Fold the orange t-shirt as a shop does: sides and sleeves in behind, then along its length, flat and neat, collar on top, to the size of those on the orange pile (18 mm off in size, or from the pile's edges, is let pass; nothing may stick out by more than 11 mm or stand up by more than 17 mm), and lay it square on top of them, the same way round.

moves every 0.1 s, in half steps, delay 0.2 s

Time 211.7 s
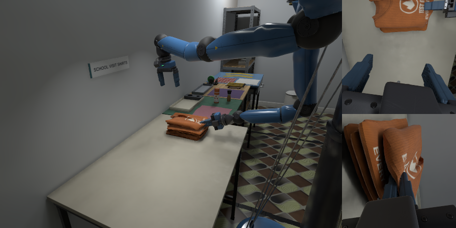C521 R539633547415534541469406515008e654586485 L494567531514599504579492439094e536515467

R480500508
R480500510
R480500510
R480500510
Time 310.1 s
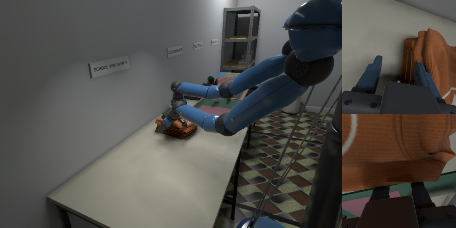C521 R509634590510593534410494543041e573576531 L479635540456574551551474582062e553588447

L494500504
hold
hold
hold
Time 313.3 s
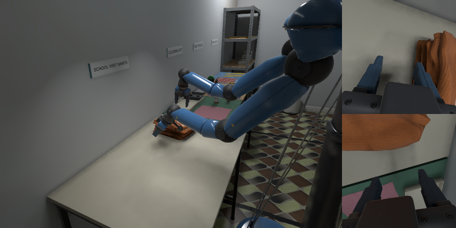C521 R511617594491596526412480542070e580580535 L473636529456574551551474582059e553592440

R494462486496498512506
R492464484496498512500
R492468484496498510504
R494470486496498508500
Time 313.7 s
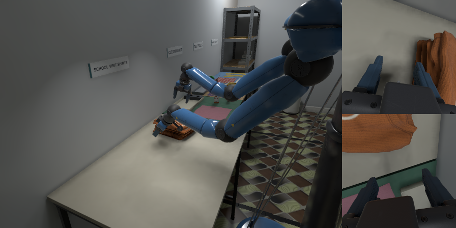C521 R509607591480595522413472542083e581582535 L473636530456574551551474582059e553592440

R494474486496498508504
R494476488498498506500
R494480490498498506500
R496482490498498506500
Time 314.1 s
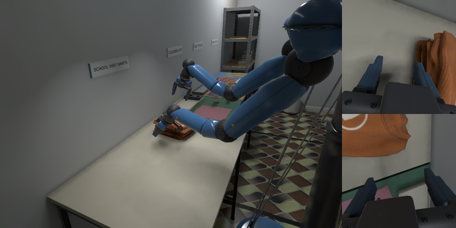C521 R508601588474595520414468541091e581582535 L473636530456574551551474582059e553592440

R498486492498500504503
R498490494498500502500
R498494496
hold
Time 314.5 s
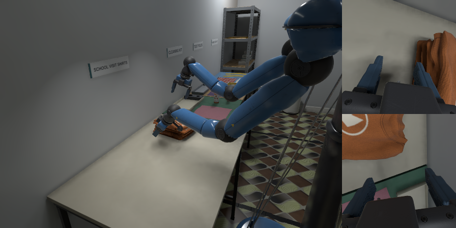C521 R507598586471594518415466541094e581581535 L473636530456574551551474582059e553592440

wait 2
L500498498
L500496498498502500503
L500492498
L500488498496504500504
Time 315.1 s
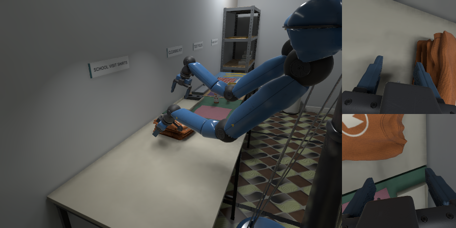C521 R507598586471594518415466541094e581581535 L473636529456574551551474582059e553592440

L500486496494508500500
L498482494494508500500
L498478494494510500500
L498474494494512500505
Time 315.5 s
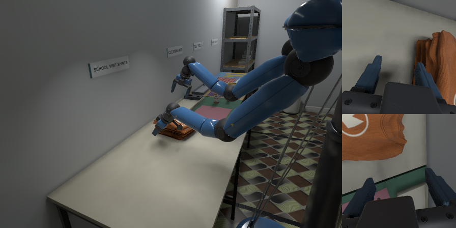C521 R507598586471594518415466541094e581581535 L473634529457575550554477581063e552591441

L498472492492512502500
L498468492490514502503
L500464492488518500500
L500460492486520500503
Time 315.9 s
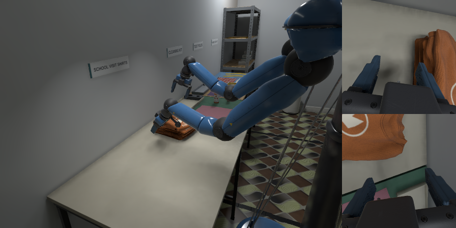C521 R507598586471594518415466541094e581581535 L472629527461578550561481577068e550590441

L500460492486522502500
L500458492484524502504
L502456494484524502500
L502454496484526504503
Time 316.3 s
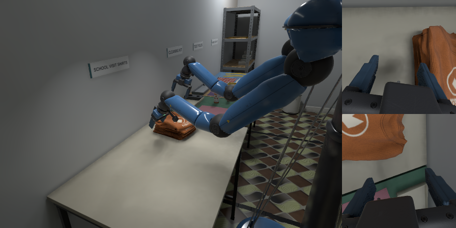C521 R507598586471594518415466541094e581581535 L472620526468582547572489569074e547587442

L504456498484528504500
L506456500484528504504
L508458502482528504500
L508458504482530504503
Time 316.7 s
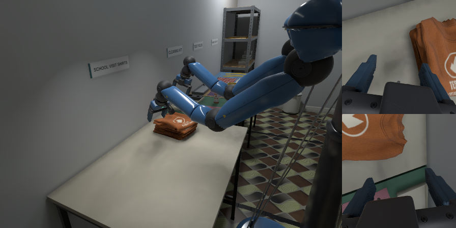C521 R507598586471594518415466541094e581581535 L473609525475587542586500552085e542579447

L508456504484532504500
L510456504484532506500
L510458506484532506500
L512456508484532506505
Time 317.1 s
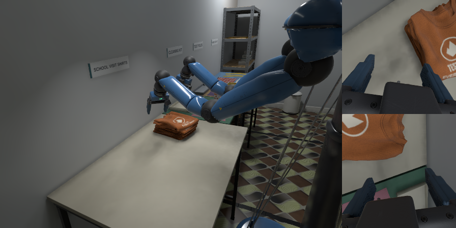C521 R507598586471594518415466541094e581581535 L474601525481591536594507533088e539574450

L512456508484532506500
L514458510484532506500
L512458510484532506500
L514458510484532506500
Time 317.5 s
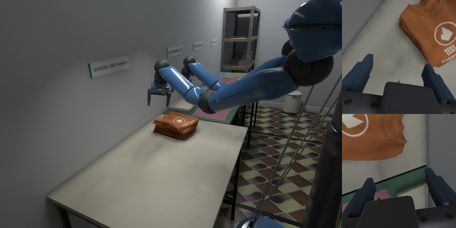C521 R507598586471594518415466541094e581581535 L477591527485595528599515504093e537563457

L514458512486530506500
L514458512486530506500
L514460512486530506500
L514460512486530506500
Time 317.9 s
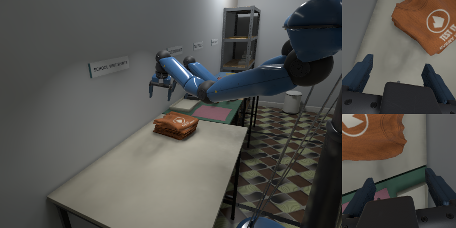C521 R507598586471594518415466541094e581581535 L479583530486597521597518482093e536556461

L516460512486530506500
L514460514486528506500
L516460514486528506500
L516460514486528506500
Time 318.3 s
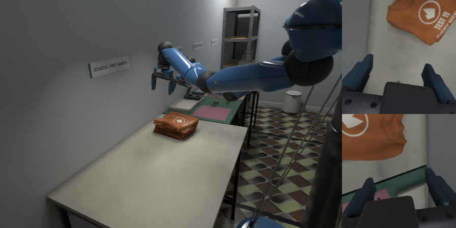C521 R507598586471594518415466541094e581581535 L483573533485598513587519455093e538543467

L516462514486528506500
L514464514488528506500
L512468512488524506500
L512470512490522506500
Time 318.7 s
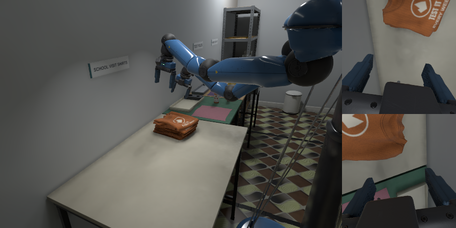C521 R507598586471594518415466541094e581581535 L486566536484598506576517438093e539535471

L512472510492520506500
L510476508492516506500
L508480508492514506500
L506482506494512504500
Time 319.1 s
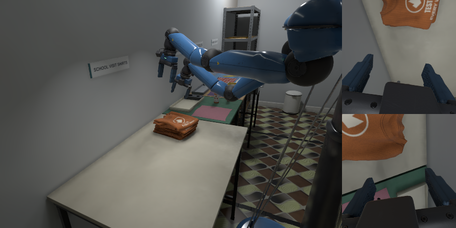C521 R507598586471594518415466541094e581581535 L488559538479598501562514423093e543524474

L504486504496510504500
L504490504498508502500
L504494502498506502500
L502494502
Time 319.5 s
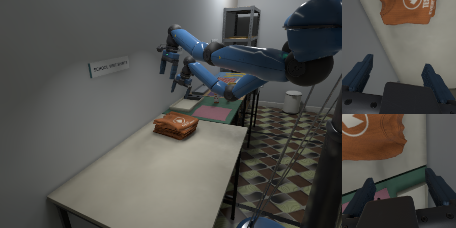C521 R507598586471594518415466541094e581581535 L490555540476597499555513417093e544520475

hold
hold
hold
hold
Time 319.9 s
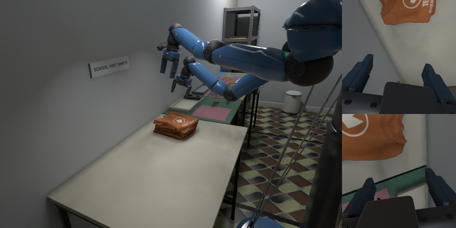C521 R507598586471594518415466541094e581581535 L490555540476597499553512416093e544519475

R500500498500502502500
R500502496498506502500
R500502492498508500500
R502502490496512500500
R502504490494514500500
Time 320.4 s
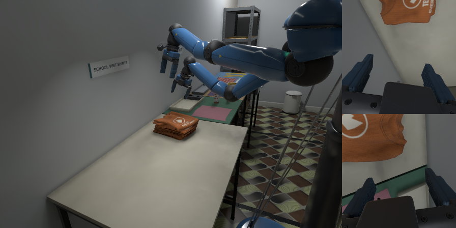C521 R507598585471594518417466544094e581582534 L490555540476597499553512416093e544519475

R500506488494516500500
R500508484494520500500
R502510482492524502500
R502510480490526502500
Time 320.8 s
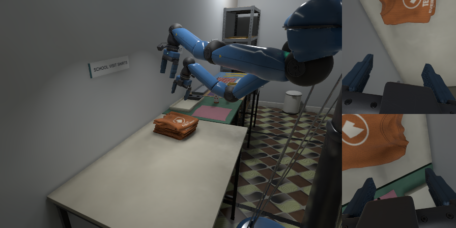C521 R507600582474595518424468556094e581582533 L490555540476597499553512416093e544519475

R502510478490528502500
R502510476490530504500
R502512476490532504500
R502512476490532504500
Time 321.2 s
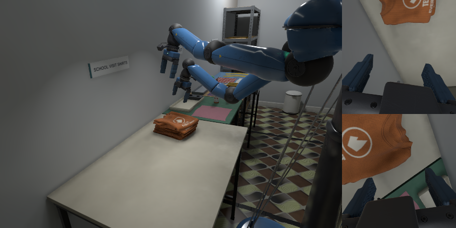C521 R507602578475595516438472573094e581584531 L490555540476597499553512416093e544519475

R502512474490532506500
R502512474490534506500
R504510474490534506500
R504508474492532506500
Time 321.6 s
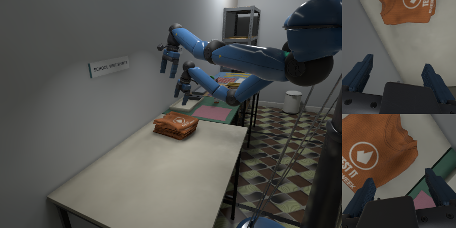C521 R508605573475596515457475587094e582586528 L490555540476597499553512416093e544519475

R504512472492532506500
R502510474492534506500
R502510474492534508500
R504510472492532508500
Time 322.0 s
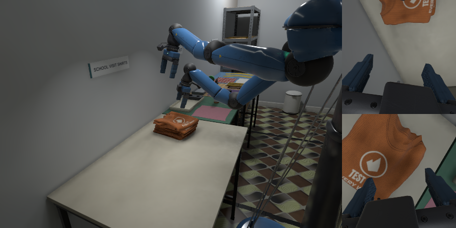C521 R509607567475596516485480597094e584590524 L490555540476597499553512416093e544519475

R504510472492532508500
R504510474494532506500
R504508474494532506500
R504510474494530508500
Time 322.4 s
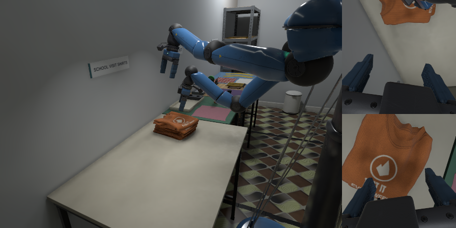C521 R509609561473595516508485599094e587593521 L490555540476597499553512416093e544519475

R504512474496530508500
R504514474496528506500
R504512476494528506500
R506514478494526504500
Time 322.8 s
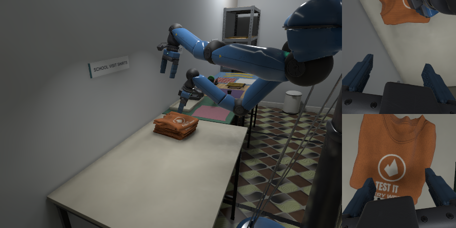C521 R510612555472594520534490594094e590597516 L490555540476597499553512416093e544519475

R504516480496524504500
R504516480498522504500
R504518480496520504500
R504518484496518502500
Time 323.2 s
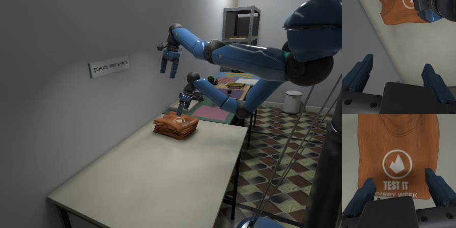C521 R511615551473594521549494587094e592598513 L490555540476597499553512416093e544519475

R504518486496516502500
R504520488498514502500
R504518490498510500500
R502514492498508500500
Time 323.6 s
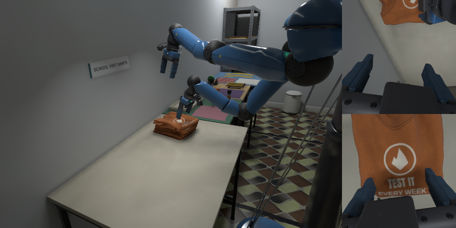C521 R512620547474594523562498579094e594601510 L490555540476597499553512416093e544519475

R502512494498508500500
R504512494498506500500
R504510494498504500500
R502508496498504500500
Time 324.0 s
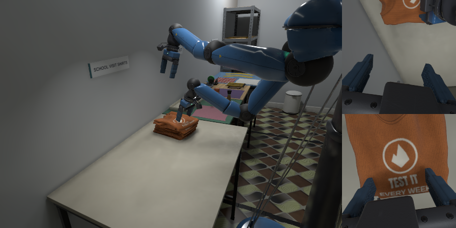C521 R512623546476594523566499575094e595601509 L490555540476597499553512416093e544519475

hold
R500502498500502500500
hold
hold
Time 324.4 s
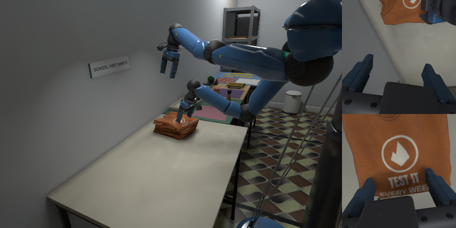C521 R513624545476594522568500574094e596602509 L490555540476597499553512416093e544519475

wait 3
R500502500
R500506500
R502508500
R500510500
R500510500
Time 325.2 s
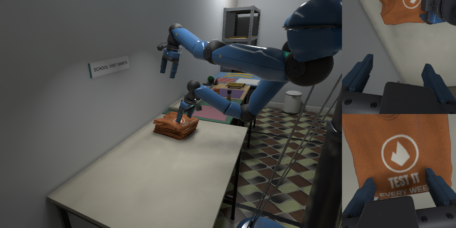C521 R513625545476594523568500573094e596602509 L490555540476597499553512416093e544519475

R500510500
R500510500
R502510500
R502512500
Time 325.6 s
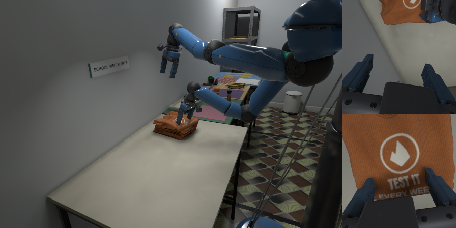C521 R513627545476594523568500573094e597602509 L490555540476597499553512416093e544519475

R500512500
R500510500
R500510498
R500512500
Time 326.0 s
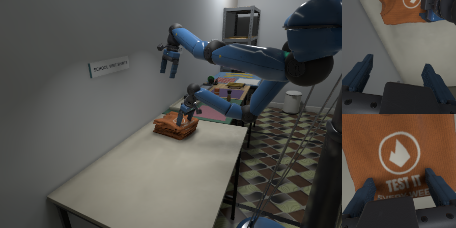C521 R513630545476594523568500573094e597603508 L490555540476597499553512416093e544519475

R500512500
R502510500
R502508500
R500498500
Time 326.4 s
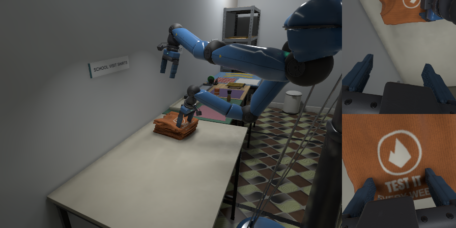C521 R513632545476594523568500573094e598603508 L490554540476597499553512416093e544519475

hold
hold
R500502500
hold
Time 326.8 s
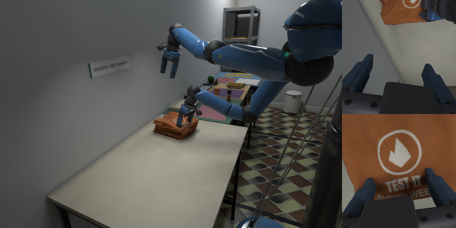C521 R513632545476594523568500573094e598603508 L490555540476597499553512416093e544519475

hold
hold
R502502500
hold
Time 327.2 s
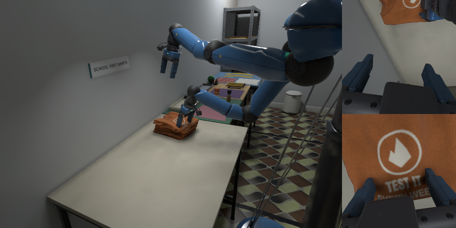C521 R513632545476594523568500573094e598603508 L490554540476597499553513416093e544519475

R502502502500498500500
R504502502
R506502502500496498500
R506502502500496498500
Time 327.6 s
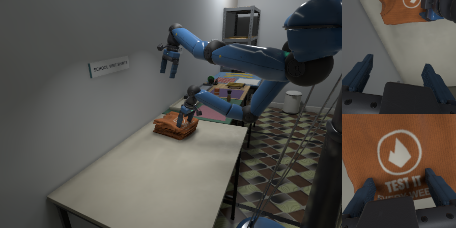C521 R513632545476594522567500574094e598603508 L490555540476597499553512416093e544519475

R506502504500496500500
R506502504500496500500
R508502504500494498500
R510502504500494498500
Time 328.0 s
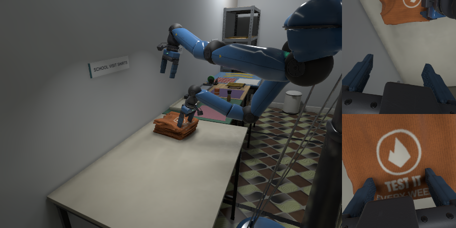C521 R514632546475594522565500576094e599604508 L490555540476597499553512416093e544519475

R508502504500494500500
R508502504500494500500
R508502504
R508502504500496498500
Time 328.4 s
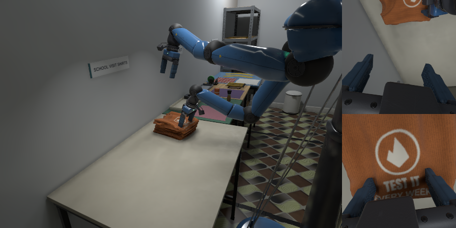C521 R515632546474594520562500579094e600604509 L490555540476597499553512416093e544519475

R508500504500494498500
R508500504500494500500
R508502504500496500500
R506502502500496500500
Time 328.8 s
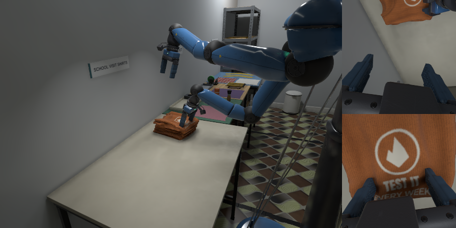C521 R517632547474595519559500581094e602605509 L490555540476597499553512416093e544519475

R506500502
R506500502500498498500
R504502502500498498500
R502502502500498500500
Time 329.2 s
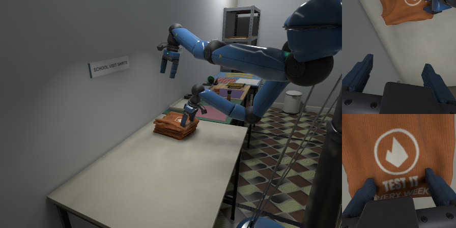C521 R518632548473595518557500582094e603605509 L490555540476597499553512416093e544519475

hold
hold
hold
hold
hold
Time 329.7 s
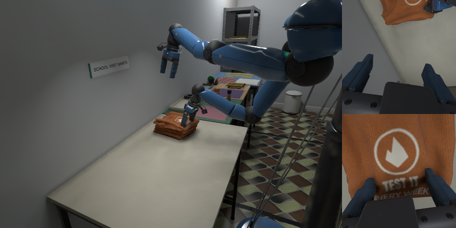C521 R518632548473595518556500583094e603605509 L490555540476597499553512416093e544519475

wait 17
R500500500
R500498500
R500496500
R500490500
R500486500
R500482500
R502478500502500502500
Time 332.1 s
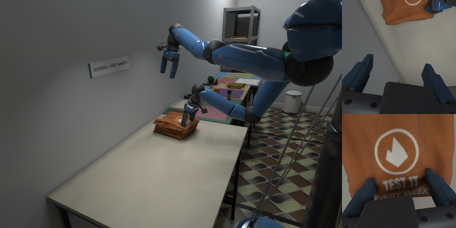C521 R518631548473595518556500583094e602605509 L490555540476597499553512416093e544519475

R504476498504500504500
R508476496504500506500
R512478492506500508500
R518480490508500512500
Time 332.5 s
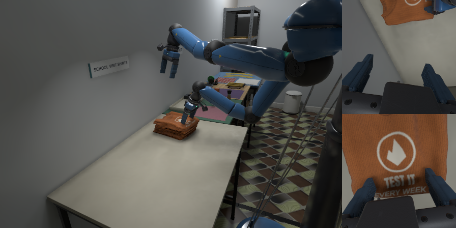C521 R518626548471594520556500583094e603605509 L490555540476597499553512416093e544519475

R524486486510500516500
R528490484512498518500
R532496482514498518500
R534500482514500520500
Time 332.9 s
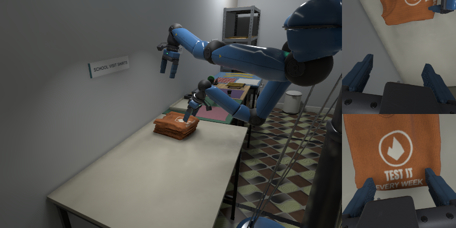C521 R522623546464590525556500583094e609608506 L490555540476597499553512416093e544519475

R532506482512500520500
R528510484512500518500
R526514486512500516500
R524516488510500514500
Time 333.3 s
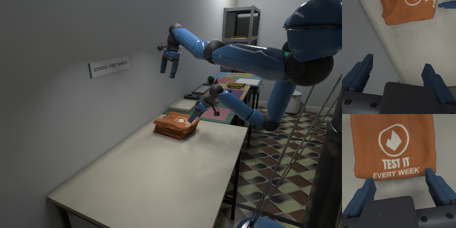C521 R529623542451581533556500583094e625612499 L490555540476597499553512416093e544519475

R520518488508500512500
R516518490506500510500
R514518492506500508500
R512518494504500508500
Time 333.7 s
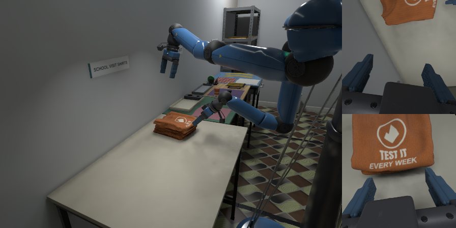C521 R535627539442571539556500583094e641613494 L490555540476597499553512416093e544519475

R512516494504500506500
R510512496504500504500
R506506496
R504504498502500502500
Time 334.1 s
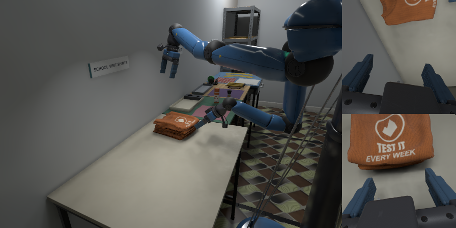C521 R537630538439567541556500583094e647612492 L490555540476597499553512416093e544519475

hold
hold
R500500500
hold
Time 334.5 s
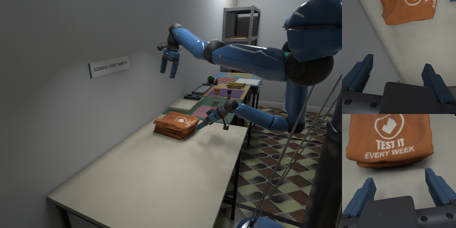C521 R538631537437566542556499583094e649612492 L490555540476597499553512416093e544519475

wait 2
R500498500
R498496500498498498500
R498492502498496498500
R498490504500494498497
R496486504500494496500
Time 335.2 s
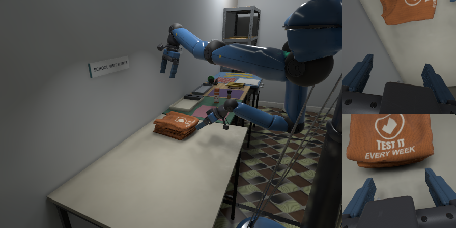C521 R538631537438566541555500584094e649612492 L490555540476597499553512416093e544519475

R496484504498492494500
R496480506498490492500
R494478508498488490494
R492476510498486490500
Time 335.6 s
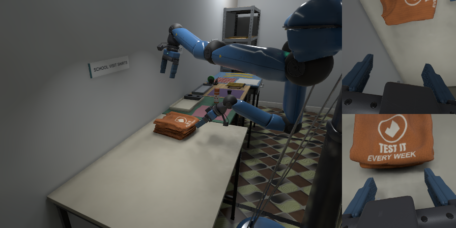C521 R537628538438569537550499587091e646612492 L490555540476597499553512416093e544519475

R490472512496484490496
R488472514496482486500
R488472516498480484496
R486476518500478484500
